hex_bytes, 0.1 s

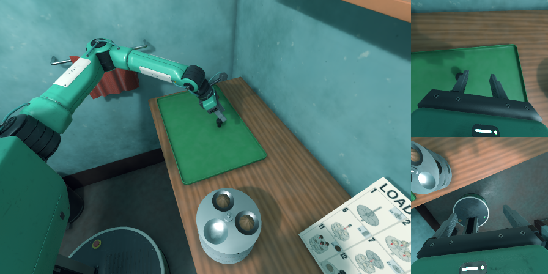R -62 404 -32, 0 100 0, 16 0 -99, 110. L 50 571 641, 52 85 3, 6 -1 -100, 50. Base. Camera 706, -3 74 67, 100 4 0

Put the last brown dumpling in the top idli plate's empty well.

8008008008008008000007E56D982A80C7F87DF8B4800800800
